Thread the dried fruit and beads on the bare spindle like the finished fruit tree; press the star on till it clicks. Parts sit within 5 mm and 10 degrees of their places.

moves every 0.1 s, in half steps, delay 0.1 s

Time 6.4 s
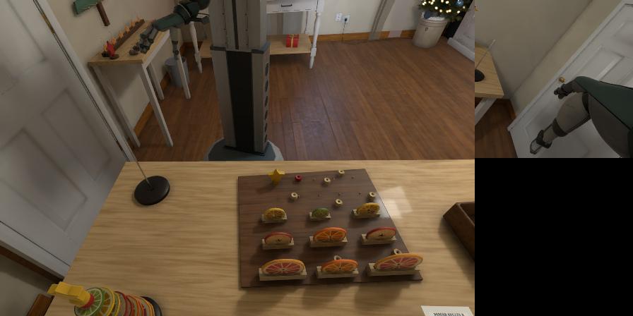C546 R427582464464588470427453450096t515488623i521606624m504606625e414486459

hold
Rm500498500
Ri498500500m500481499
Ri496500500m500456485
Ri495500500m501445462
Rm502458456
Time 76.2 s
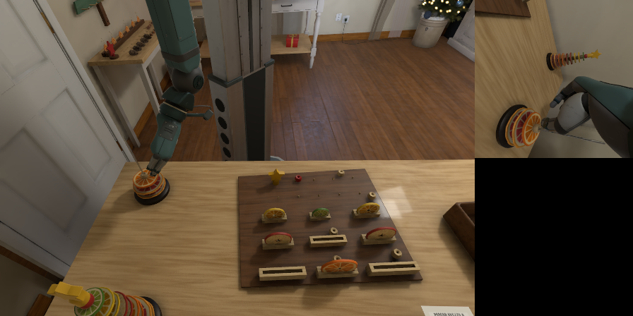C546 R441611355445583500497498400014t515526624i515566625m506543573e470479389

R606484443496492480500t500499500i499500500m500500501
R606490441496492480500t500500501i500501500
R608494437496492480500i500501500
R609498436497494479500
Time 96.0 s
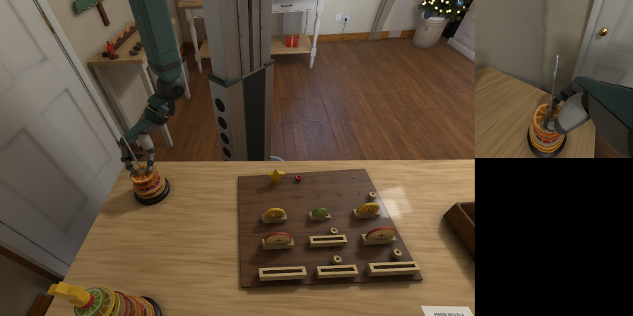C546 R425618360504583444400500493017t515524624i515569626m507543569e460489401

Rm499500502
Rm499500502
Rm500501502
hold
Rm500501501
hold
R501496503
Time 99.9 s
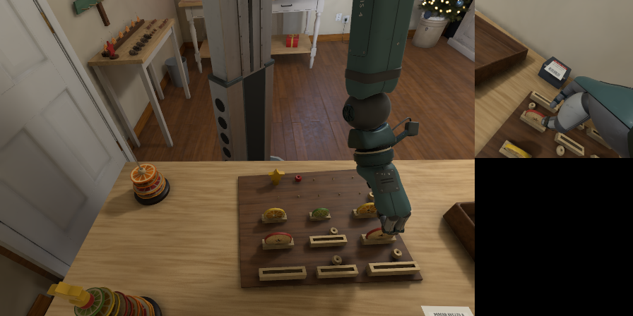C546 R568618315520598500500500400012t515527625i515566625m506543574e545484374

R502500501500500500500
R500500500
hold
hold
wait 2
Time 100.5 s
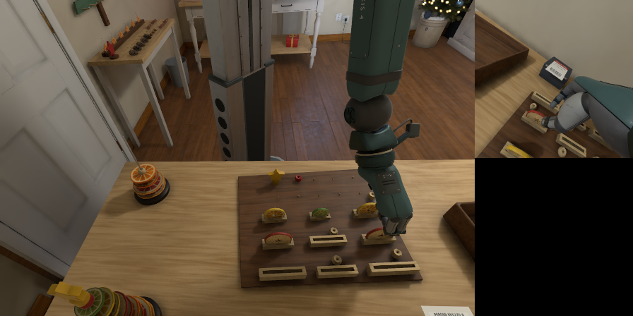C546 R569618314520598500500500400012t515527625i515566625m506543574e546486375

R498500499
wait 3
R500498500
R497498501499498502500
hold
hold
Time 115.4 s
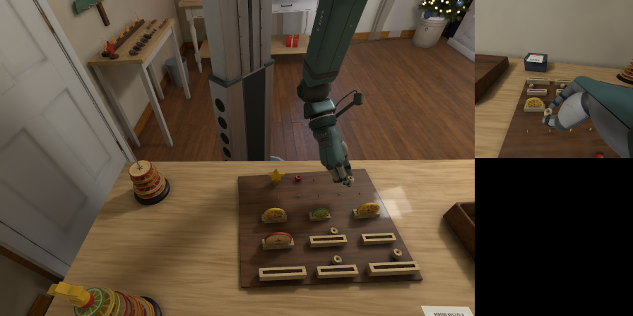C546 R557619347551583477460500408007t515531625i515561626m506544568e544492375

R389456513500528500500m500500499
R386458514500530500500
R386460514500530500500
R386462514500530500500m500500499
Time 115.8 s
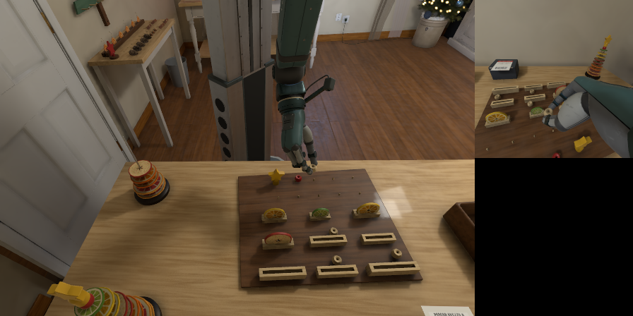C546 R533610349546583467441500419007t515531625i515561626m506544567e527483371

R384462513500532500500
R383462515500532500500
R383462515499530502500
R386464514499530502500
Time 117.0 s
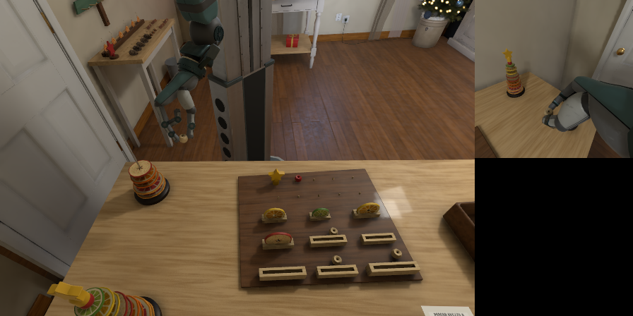C546 R459586357516583446404501473007t516531625i515561626m506544567e474458388

R384474517500522500500i501495499
R388478514502520501500t500506499
R399486513502516501500
R424498511500512500500
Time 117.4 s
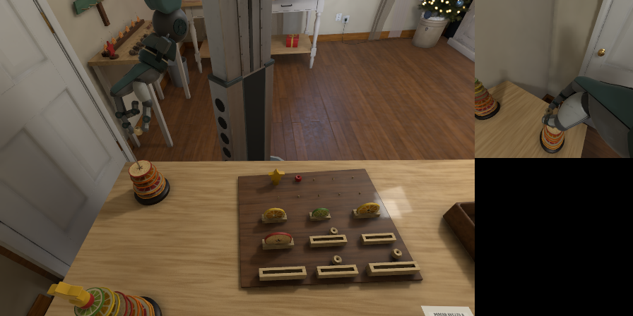C546 R434581359507583445401500488007t516531625i516561626m506544567e464452398

R452508509500508500500
R475508506
hold
hold
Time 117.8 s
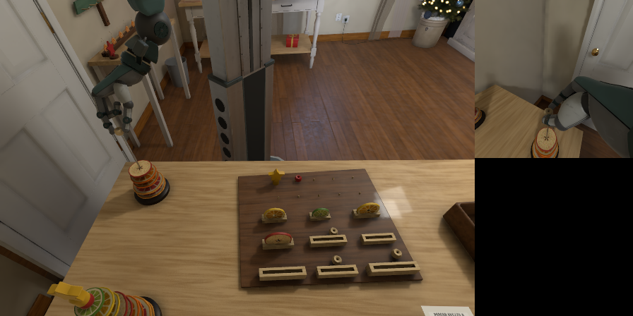C546 R425582360504583445400500493007t516531625i516561626m506544567e460453402

hold
hold
hold
R501500503
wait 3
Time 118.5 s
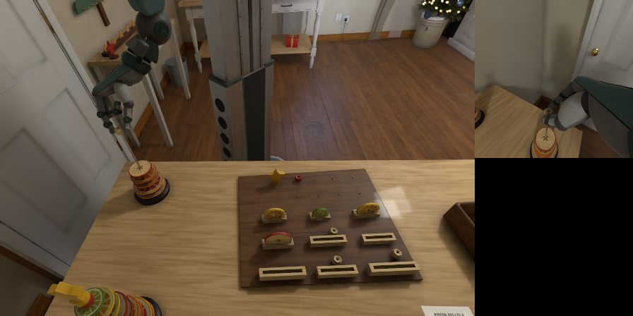C546 R425582361504583445400500493007t516531625i516561626m506544567e460453402

R500508500500500500500
R499516502
R499520502
R499518502
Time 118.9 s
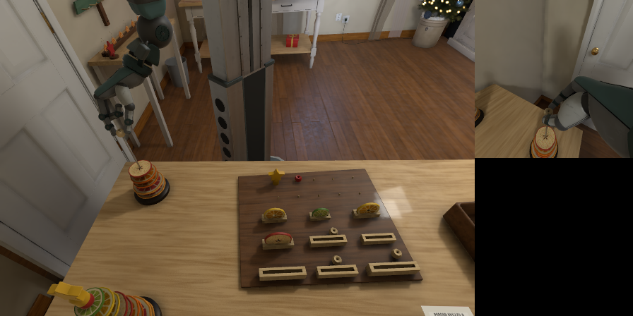C546 R425584361504583445400500493007t516531625i516561626m506544567e460455402

R501524503
R500534500
R500552500
R500570500
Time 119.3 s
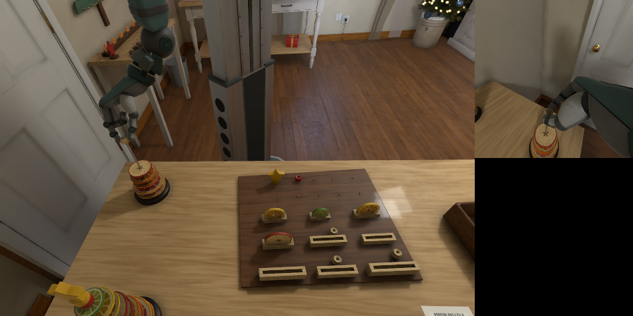C546 R425591361504583445400500493007t516531625i516561626m506544567e459460401

R499580502
R499580502
R499568502
R499548502t501504499i500495499
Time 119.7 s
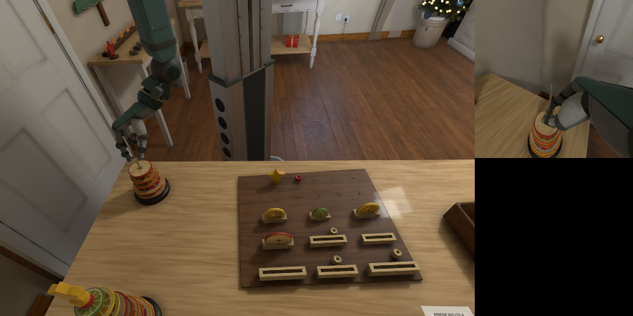C546 R425608361504583445400500493007t516531625i516561626m506544567e458476401

R499524502t500501500i500498500
R499508502t500499500i500501500
Rt500497500i500503500
Rt500495500i500505500
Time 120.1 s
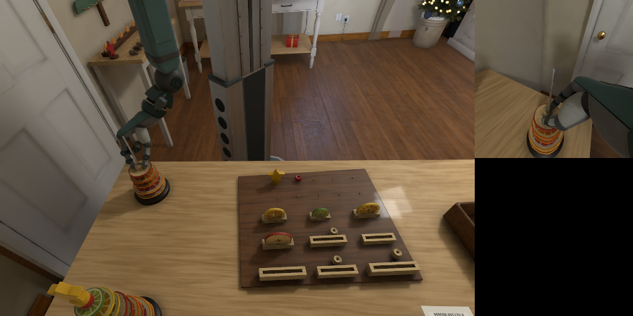C546 R425613361504583445400500493008t516530625i516562627m506544567e459483401

Rt500491499i500510499m500500502
Rm500499504
Rt499495499
Rt499501500i499500500m500499504
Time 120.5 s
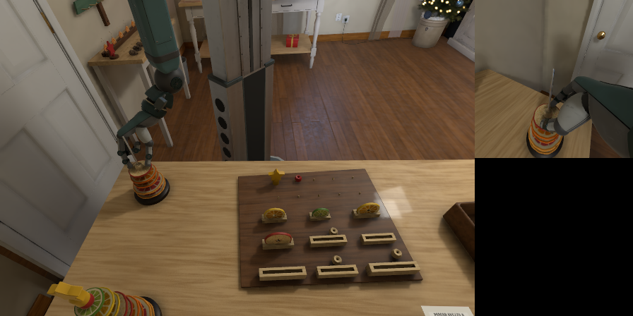C546 R425613361504583445400500493021t516522624i516571626m506544570e459483401

Rt500503500m500500503
Ri500497500
hold
hold
R499482511500502500500
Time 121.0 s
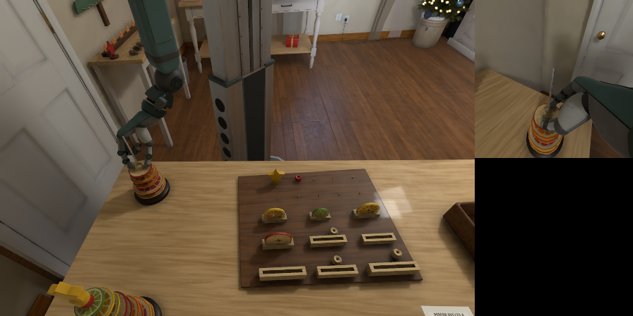C546 R425613361504583445400500493018t515524624i515570626m506543574e459483401

R501466522500504500500
R503462528500504500500
R512464527502502501500
R532472521507492503500
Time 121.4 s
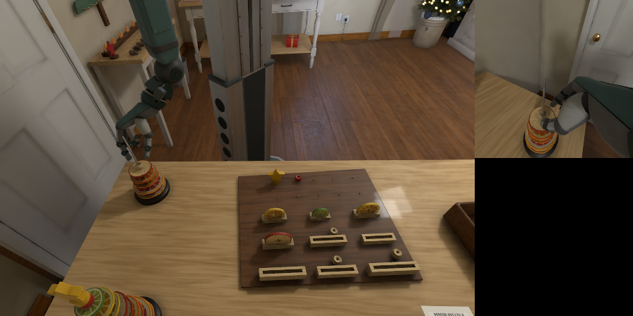C546 R425607365503583445400500495017t515524624i515569626m506543574e457477402

R553482513513482506500t500503500i500497500
R579492497516470508500i500495499
R598500479520460509500i500497500
R604506460522454510500t500502499i500496499
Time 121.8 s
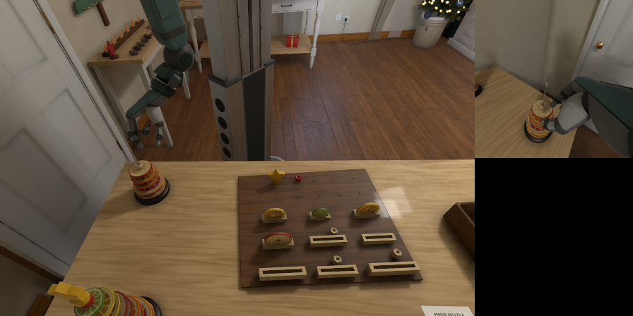C546 R436603368505588452402497483014t515526624i516567625m506543574e459471400

R604508447522450510500t500499500i500501500
R603510435519450511500t499500500
R599510429516450512500
R595510423514450513500t500501500
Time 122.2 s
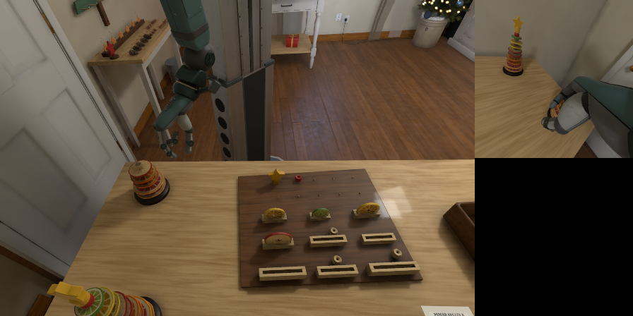C546 R458605359512595470415494448013t515527624i516566625m506543574e471470388

R593510422514450513500
R594512420512452512500
R592512419512454512500
R592512419511454514500
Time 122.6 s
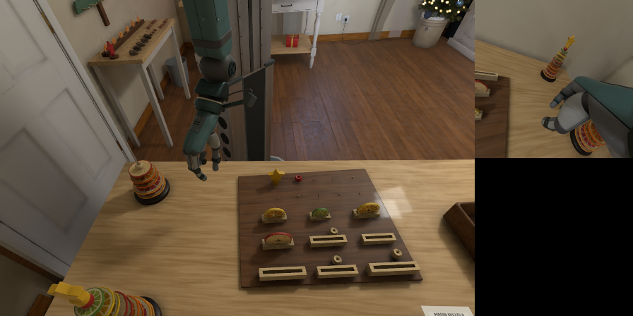C546 R478608343510598485440494420013t515527624i516567625m506543574e488470378

R594512420509454513500
R593514422509454515500
R593516426509456515500
R587520435507460514500
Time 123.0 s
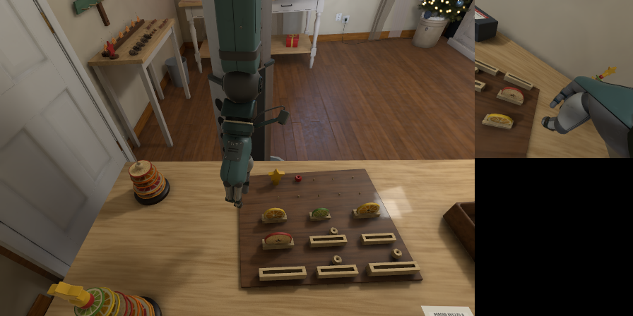C546 R497611327503600495472496404013t515527624i516567625m506543574e504473373

R580522442506464511500
R560526461505474509500
R537526477502484505500
R518516490
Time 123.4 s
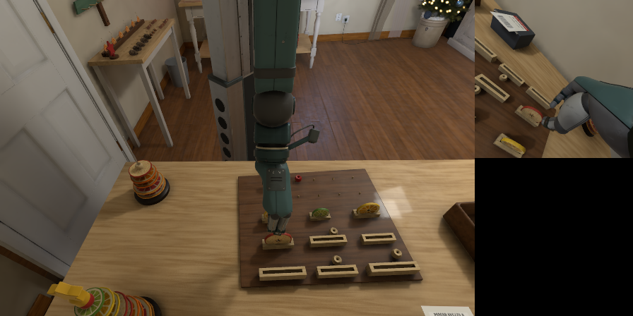C546 R512616315494600500499500400013t515527624i516567625m506543574e515479371

hold
R503498499
hold
hold
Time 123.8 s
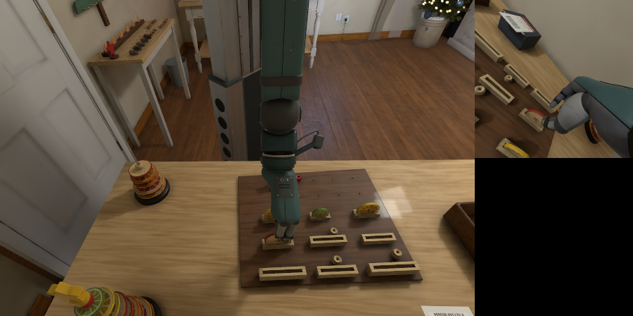C546 R515618314493600500501500400013t515527624i516567625m506543574e517482371

hold
R500520500
R497538501
R497544501
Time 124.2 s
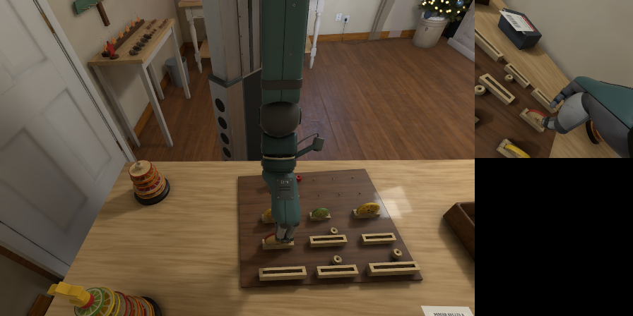C546 R515621314493600500501500400013t515527624i516567625m506543574e517483372

R497536501t500504500i500496500
R497520501
hold
R500500500t500503500i500496500
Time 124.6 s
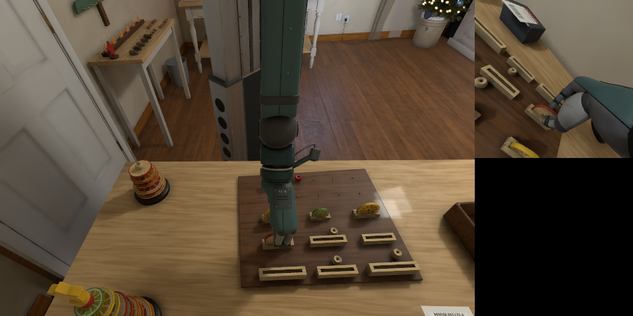C546 R514627314493600500501500400008t515531624i516563625m506543574e516491373

Rt500503500i500496500
Ri500496500
Rt500503500i500496500
Rt499503500i500496500
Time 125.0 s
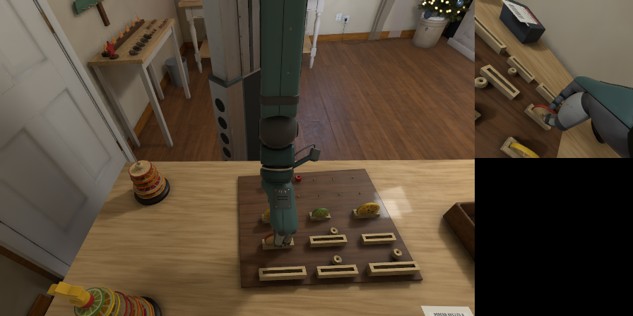C546 R514627314493600500501500400003t515534624i516559625m506543574e516491373

Rt500503500i501496500
Rt500503500i501495500
Rt500503500i500495500
Rt500504500i500496500
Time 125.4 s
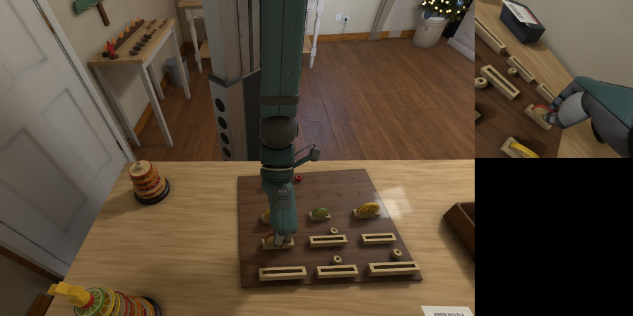C546 R514627314493600500501500400000t515537624i517555626m506543574e516491373

Rt500502499i500497498
Rt501506498i501493497m500500498
R500498500t501510496i502490495m500500497
R500478500i502491497m500500497
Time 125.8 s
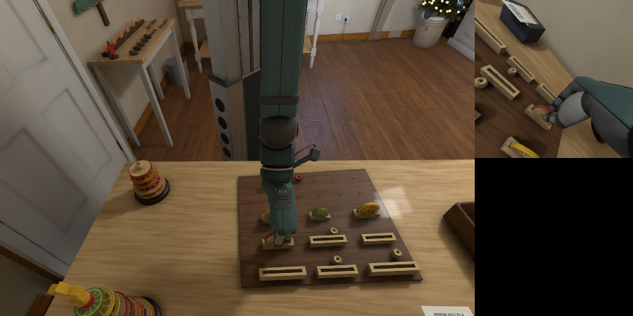C546 R514627314493600500501500400000t515537624i516553625m506543573e516491373

R497458501500502500500t501510497m500500497
R488450508499512493500m500500497
R475452515498524486500i501490496m500500497
R459452523493542477500m500500497
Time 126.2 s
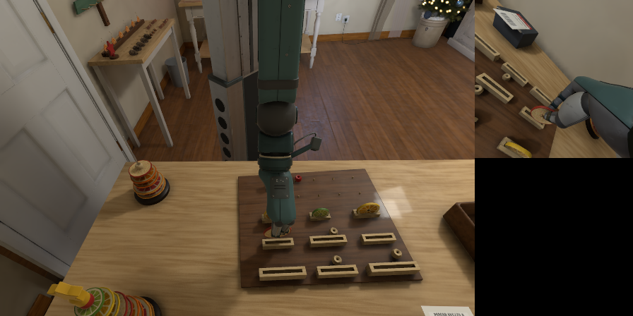C546 R513618315496600499495499400000t515539624i517553626m506543569e515483372

R444456531491556467500
R434460538488564464500m500500497
R433464540488564464500
R435468541486564463500
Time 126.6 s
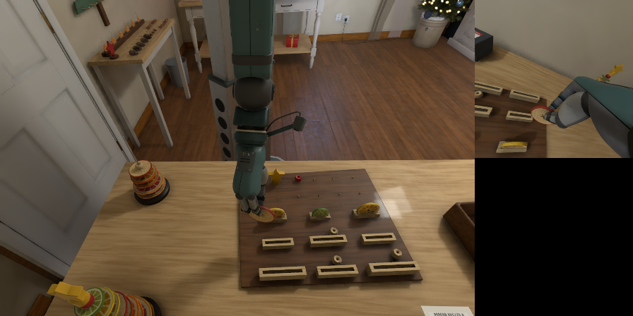C546 R501609321518598488454498411000t515538624i516553625m506544566e507473372

R435472541484564462500m500501498
R434472542483564461500
R434474542483564461500
R436476543480564462500
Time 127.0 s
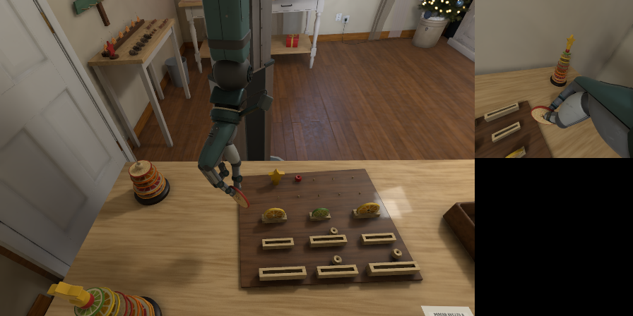C546 R489602329534587464418508443000t515538624i516553625m506545564e497468375

R436478543477562463500
R438478544477562463500
R438480544476562462500
R439480542474562461500
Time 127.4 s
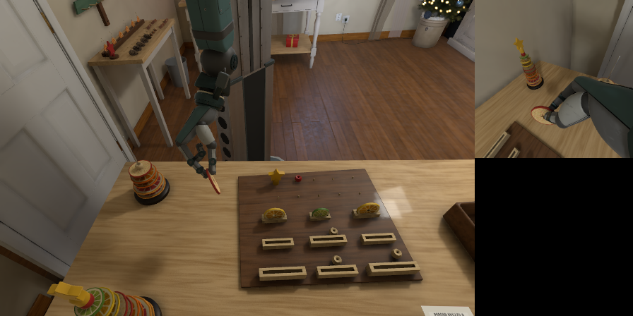C546 R475596337533568435406528483000t515538624i516553625m506545563e487466379

R439480542474560461500
R439480542471560462500
R441482543468560463500
R441482541468558463500
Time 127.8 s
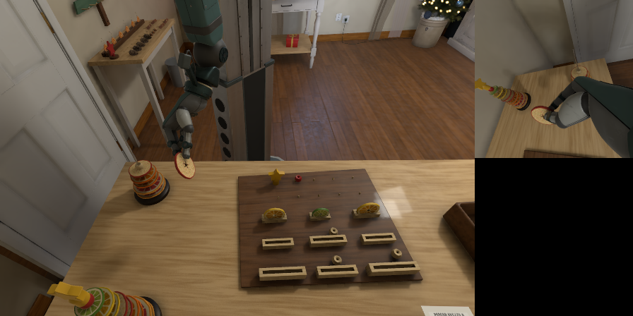C546 R462590345513544411418554515000t515538624i516553625m506545563e479466383

R441484541468558463500
R440484540465558462500
R440484540464558464500
R440486539464556464500
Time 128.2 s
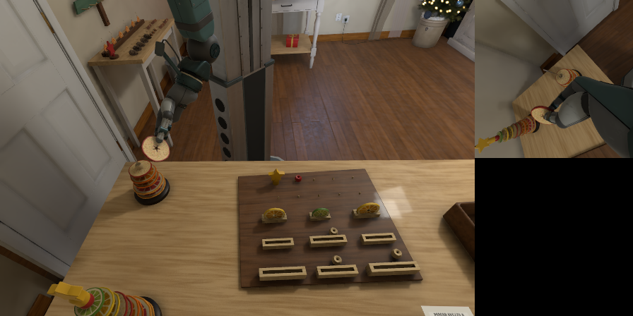C546 R448586353481521404447580528000t515538624i516553625m506545563e472466388

R440488539461556465500
R444494536462552467500
R450500532465546471500
R461508522473534477500
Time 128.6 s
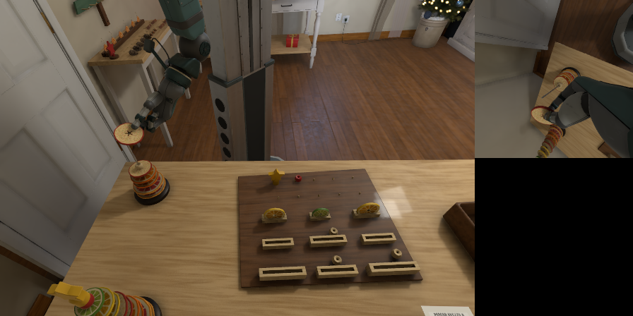C546 R434583362448505415480596518000t515538624i516553625m506545563e466466393

R474514514483522485500
R489510510492510494500
R496504505
hold
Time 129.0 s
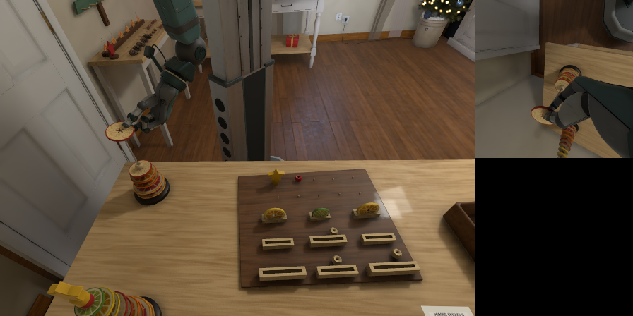C546 R429585365437501423491599508000t515538624i516553625m506545563e463468395

R500500500501500498500
hold
R500498500500500500500
R500500500
R500506500507500494500
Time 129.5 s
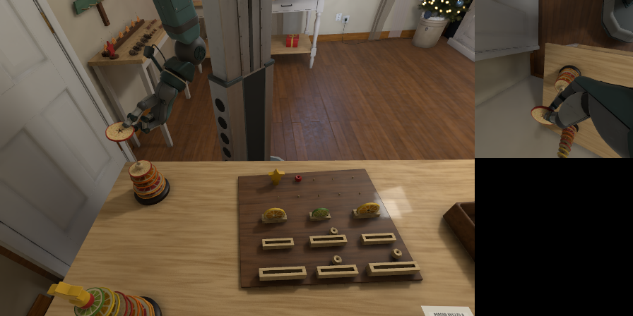C546 R429585365436501423491599509000t515538624i516553625m506545563e463468395

R500512500511500490500
R500514500508500493500
R500518500
R502524501
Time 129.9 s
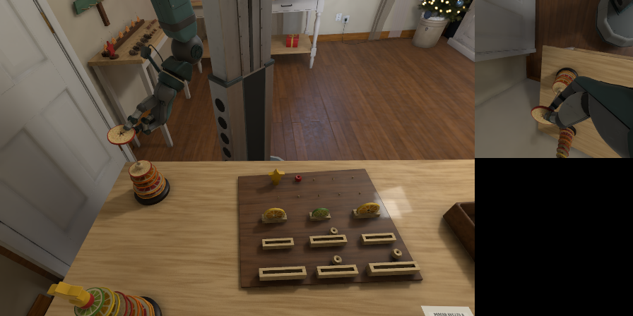C546 R429588365437508423496599514000t515538624i516553625m506545563e463467395

R502530501
R501544498501500498500
R500558500503500497500
R500562500511500490500
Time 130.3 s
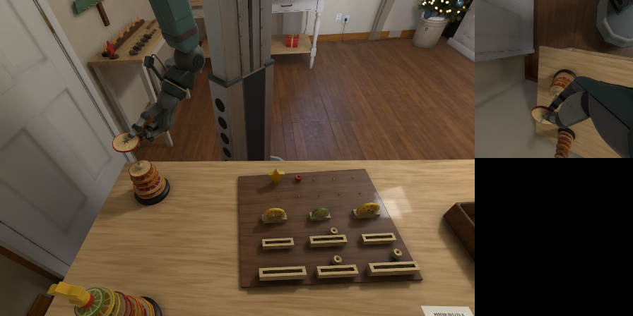C546 R429595365437509423497599514000t515538624i516553625m506545563e463474395

R500558500517500482500
R500548500517500482500
R500536500516500485500t501507498i501493498
R498520499t500502499i500498499
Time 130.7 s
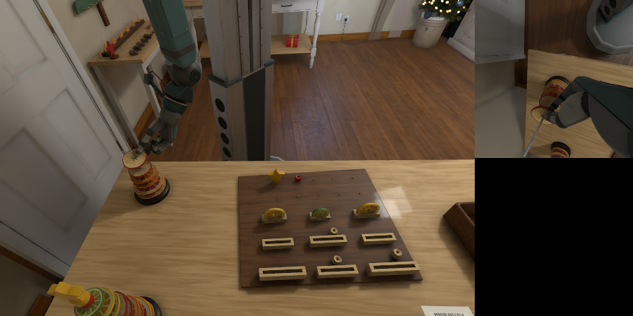C546 R429608365438523425506597524000t515538624i516553625m506545563e463480396

R500506500503500497500t500499500i500501500
R500500500t500497500i500503500
Rt500496500i499504500
hold
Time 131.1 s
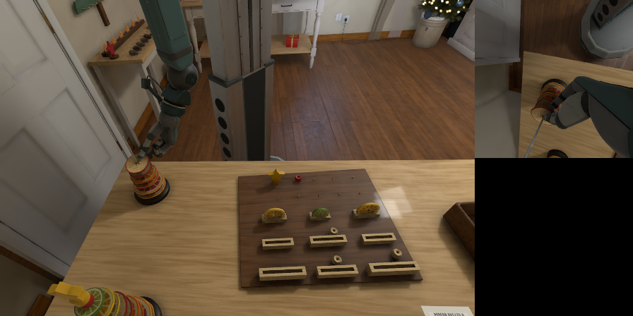C546 R429611365439528426510595528000t515536624i516555626m506545563e463480396

Rt500498500i499504500m500500502
hold
Ri500503500m500499507
Rm500500505
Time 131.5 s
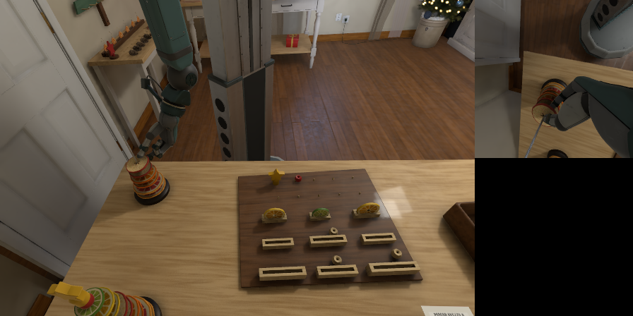C546 R429611365439528426510595528003t515534624i516559625m507545565e463480396

Ri500501500m500501504
Rm500501503
hold
R506500507
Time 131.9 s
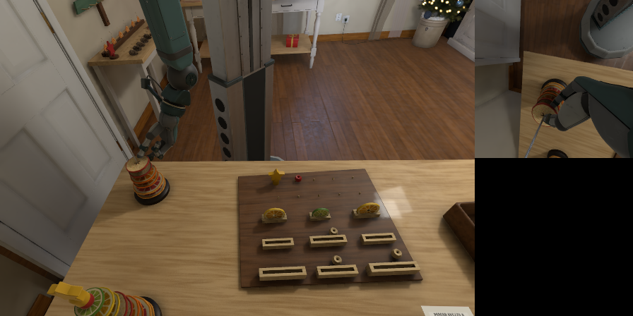C546 R429611365439528426510595528004t515534624i516561625m507545570e463480396

R517500521m500500502
R530500529
R543502526504494500500m500499501
R557502511509484500500t500491501i499509500m500499501
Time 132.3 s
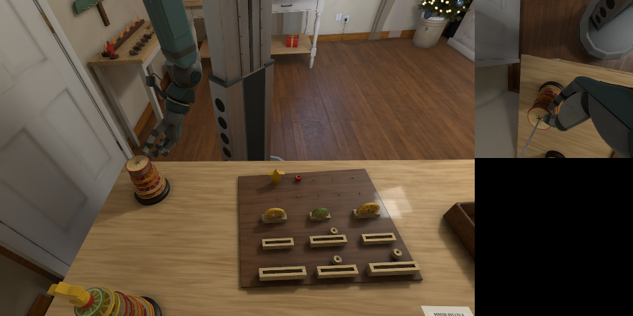C546 R433611368439528426510595528004t515534624i516561625m507545573e463480396

R578502489515470500500
R596502474520458500500
R604502464522452501500
R608502457523448502500
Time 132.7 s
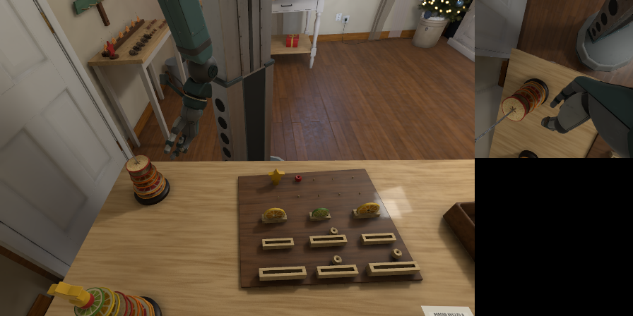C546 R449612367455537418503592540016t515526625i515569625m507544574e469478390

R608504453523444502500
R608504448523444502500
R608504446523442502500
R609506445523442502500
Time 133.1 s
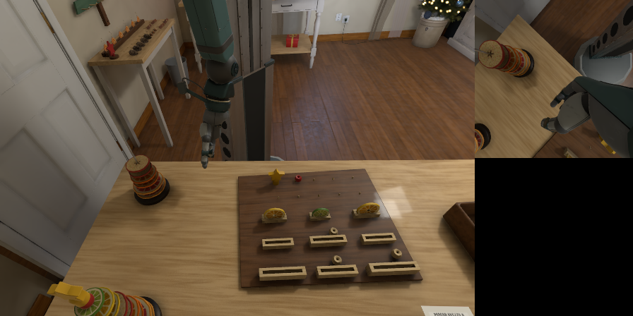C546 R473613358489551415482584552017t515525625i515570625m507544574e484475380

R607508444521442503500
R608508442521442503500
R608510442521442503500
R607510439518442504500
